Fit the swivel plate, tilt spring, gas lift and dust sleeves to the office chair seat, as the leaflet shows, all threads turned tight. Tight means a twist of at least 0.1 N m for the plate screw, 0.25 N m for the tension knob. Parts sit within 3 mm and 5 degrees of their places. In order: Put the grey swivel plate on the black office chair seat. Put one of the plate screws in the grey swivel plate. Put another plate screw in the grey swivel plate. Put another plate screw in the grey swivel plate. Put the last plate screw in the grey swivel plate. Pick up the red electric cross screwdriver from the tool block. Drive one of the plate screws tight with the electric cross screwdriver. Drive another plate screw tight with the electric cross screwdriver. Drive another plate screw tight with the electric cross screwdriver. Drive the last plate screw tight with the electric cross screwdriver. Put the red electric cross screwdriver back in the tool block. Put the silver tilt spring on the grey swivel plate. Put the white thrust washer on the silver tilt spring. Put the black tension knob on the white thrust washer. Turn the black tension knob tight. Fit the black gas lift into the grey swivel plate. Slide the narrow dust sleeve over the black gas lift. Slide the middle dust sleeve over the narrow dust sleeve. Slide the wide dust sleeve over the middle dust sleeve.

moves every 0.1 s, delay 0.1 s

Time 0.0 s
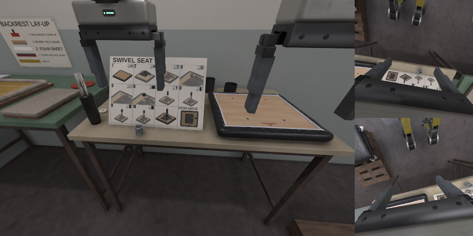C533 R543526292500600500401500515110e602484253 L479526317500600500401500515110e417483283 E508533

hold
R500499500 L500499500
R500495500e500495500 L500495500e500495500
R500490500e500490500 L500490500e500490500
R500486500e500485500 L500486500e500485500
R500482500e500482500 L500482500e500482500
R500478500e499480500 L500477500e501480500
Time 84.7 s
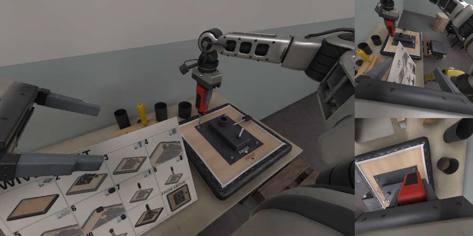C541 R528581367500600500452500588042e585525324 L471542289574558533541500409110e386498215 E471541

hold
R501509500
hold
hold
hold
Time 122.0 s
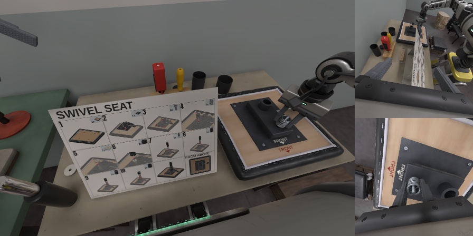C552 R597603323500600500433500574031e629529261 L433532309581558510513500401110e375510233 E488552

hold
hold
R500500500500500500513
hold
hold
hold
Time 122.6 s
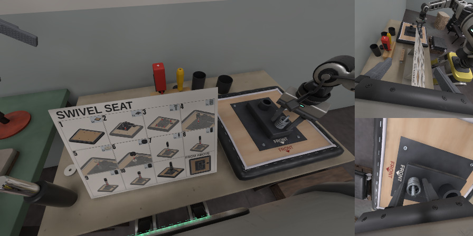C552 R597604323500600500433500574044e629529261 L433532309581558510513500401110e375510233 E488552

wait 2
R500490500 L486509509499499503460
R500479500 L471520519497498506460
R500474500 L461527524496498508460
R500473500 L456530527497498510500
R500469500 L454531528497497510500
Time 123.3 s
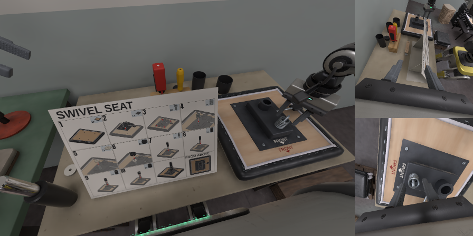C552 R597595323500600500433500574044e629528259 L420541317575566510516497401058e376510239 E488552

R500466500 L454532528496497510500e511498532
R500469500 L454533528496497511500e513503536
R500476500 L455535526496497512500e514510537
R500486500 L458541519495496514500
L463547510494495516500
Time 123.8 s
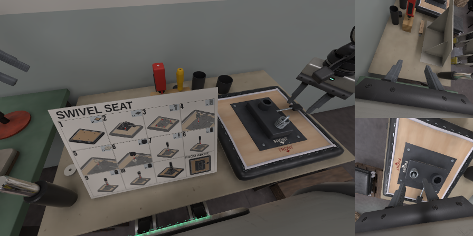C552 R597579323500600500433500574044e629527258 L395559332559580508522493403058e383512257 E488552

L476552493495494518500e494512496
L490552478495494518500e484509473
L505545466497495516500e480507461
L516538459497495514500e481509457
L522533456498496512500e484512459
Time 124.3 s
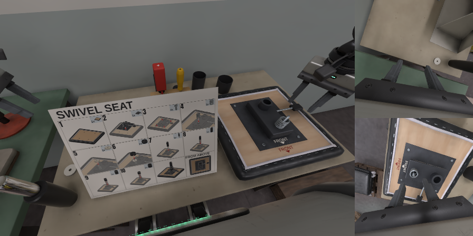C552 R597579323500600500433500574044e629527258 L389586322531595504534493406058e379517252 E488552

L525530456498497510500e489512465
L526530455497496510500e492513469
L526529455497496510500e495511475
L525530456498497510500e496512480
L523531460498497509500e498513488
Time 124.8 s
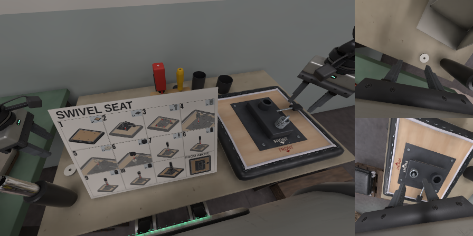C552 R597579323500600500433500574044e629527258 L402603298511599502542497409058e373524233 E488552

L514531474498497508500
L505529489498498506500
L501518498499499503500
hold
hold
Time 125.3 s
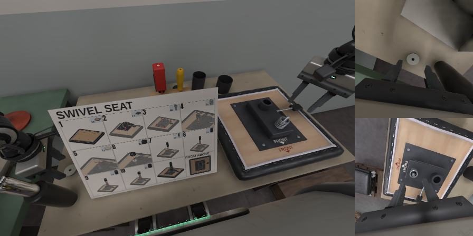C552 R597579323500600500433500574044e629527258 L407616288500600500546500411058e373528233 E488552

hold
L499515502
L500529503
L500528501e502511510
L500518500e502512505
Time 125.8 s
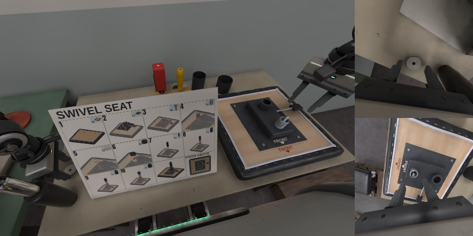C552 R597579323500600500433500574044e629527258 L407624289500600500546500411058e374530237 E488552

L500509500e501507502
Le500503499
hold
L500499500500500500460
L500500500500500500460
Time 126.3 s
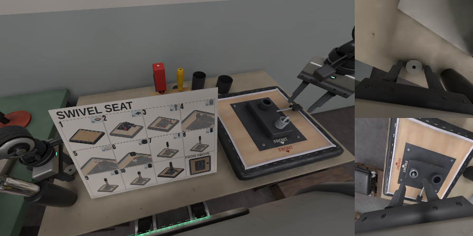C552 R597579323500600500433500574044e629527258 L407628289500600500546500411058e374534238 E488552

L500500500500500500460
L500500500500500500490
L500500500500500500490
L500500500500500500490
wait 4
L500481500
L499461500
L492449501
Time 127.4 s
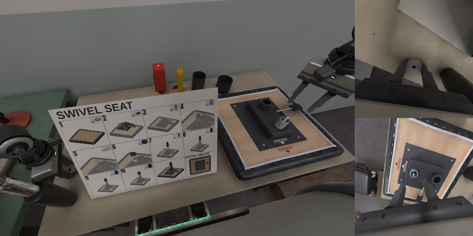C552 R597579323500600500433500574044e629527258 L407624289500600500546500411039e374533236 E488552

L484445501
L476446502
L472448504
L475446507
L482444509
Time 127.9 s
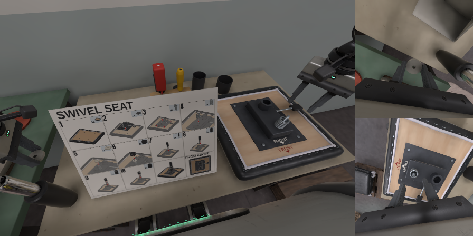C552 R597579323500600500433500574044e629527258 L397596290500600501546501411039e372528224 E488552

L494444513
L506445517e502483521
L517447519e504477528
L522451519
L519462516
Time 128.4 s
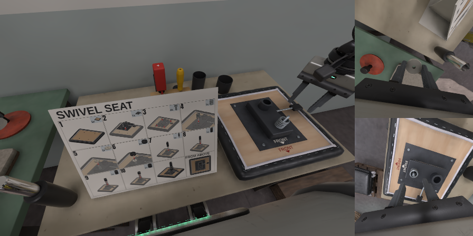C552 R597579323500600500433500574044e629527258 L397565298500600500545500411039e373520230 E488552

L513474511
L507486506
hold
hold
hold
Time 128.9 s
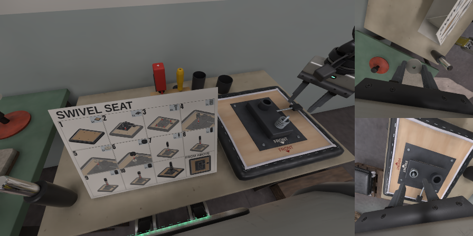C552 R597579323500600500433500574044e629527258 L403552303500600500545500411039e375514238 E488552

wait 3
L499501499
hold
L500500500
hold
B499500500
B498500495
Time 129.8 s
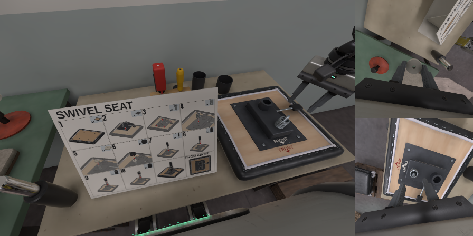C552 R597579323500600500433500574044e629527258 L403553303500600500545500411039e375514238 E488552

B495500487
B491500477
L501500500 B488500468
R501500499 B485501460
B481501452
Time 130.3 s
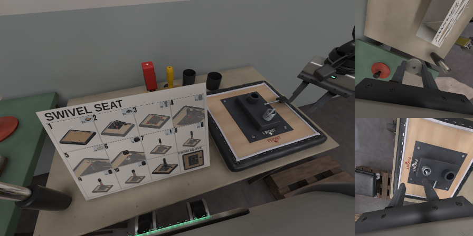C552 R597579323500600500433500574044e628527261 L403553303500600500545500411039e375514237 E488552

L500500500 B478501444
L501499500 B476501438
R501500499 B475502432
B473502428
B471502424
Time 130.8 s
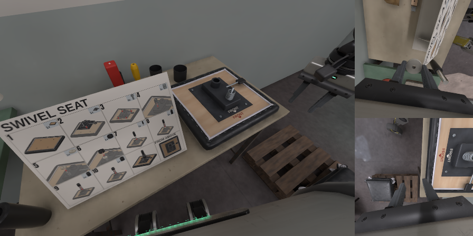C552 R597579322500600500433500574044e628527263 L403553303500600500545500411039e375514236 E488552

B470502422
B470502421
B470502420
L500500500 B470502421
B471502423
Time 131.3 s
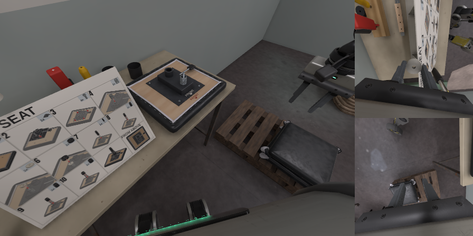C552 R597579322500600500433500574044e628527263 L403553303500600500545500411039e375514236 E488552

B472502427
B474502431
B476502436
B478502442
B481501449
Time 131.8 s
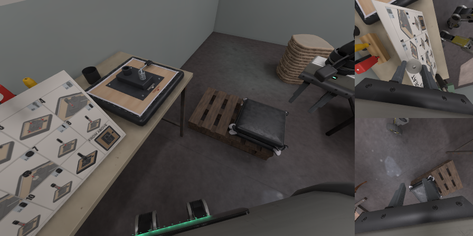C552 R597579322500600500433500574044e628527262 L403553303500600500546500411039e375514237 E488552

B484500457
R499500501 L499500500 B487500465
B490500474
B493500483
R499500501 L499501499 B497500492
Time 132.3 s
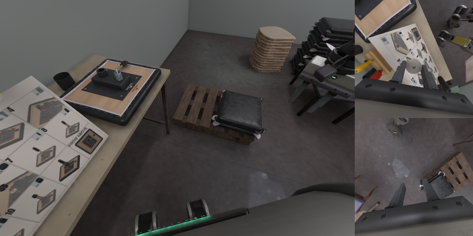C552 R597579323500600500433500574044e629527259 L403553303500600500545500411039e375514238 E488552

B505500495
B518500489
L500500502 B531500479
B543499471
L501500502 B552498465
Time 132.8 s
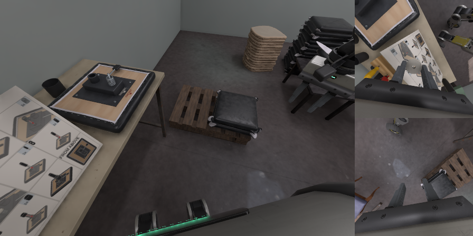C552 R597579323500600500433500574044e629527258 L403553303500600500545501411039e376514234 E488552

B558498461
R501501500 B560498459
B559498459
L500500500 B555498462
R500500500 B547498468
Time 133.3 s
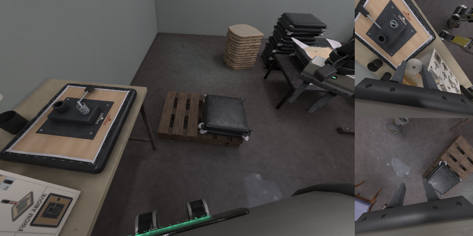C552 R597579322500600500433500574044e629527257 L403553303500600500545500411039e376514233 E488552

B536499476
B523499484
R500499499 L499499497 B510500493
hold
hold
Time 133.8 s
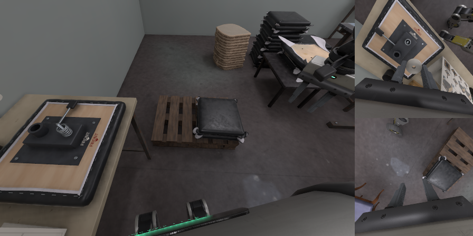C552 R597579323500600500433500574044e629527258 L403553303500600500545500411039e375514238 E488552

L500500500
hold
hold
hold
L501516507
